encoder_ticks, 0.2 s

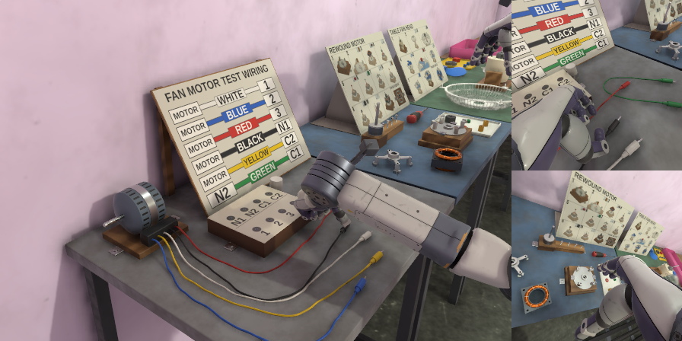R joints 101 14 -86 104 -115 93 -92, 520 43 1073, 0 0 -100, 100 0 0, 96, tips 15 -12 123, 21 106 124, 4 106 125, -13 107 122, -28 104 102. L joints -24 35 57 95 81 -83 -16, 321 562 840, 10 -49 -87, -98 -21 0, 13, tips 17 -27 107, 18 -66 108, 6 -43 74, -10 -40 66, -21 -39 60. Torso joints 679. Camera -381 954 1326, 86 -27 -43, -30 -95 0
3193,2213,1070,3234,734,3111,1003,96,15,-12,123,21,106,124,4,106,125,-13,107,122,-28,104,102,1774,2445,2692,3126,2972,1107,1866,13,17,-27,107,18,-66,108,6,-43,74,-10,-40,66,-21,-39,60,679

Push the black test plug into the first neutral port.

3193,2213,1070,3234,734,3110,1003,96,15,-12,123,21,106,124,4,106,125,-13,107,122,-28,104,102,1773,2430,2682,3140,2962,1119,1871,13,18,-27,106,18,-66,108,6,-44,75,-10,-40,67,-21,-39,59,679
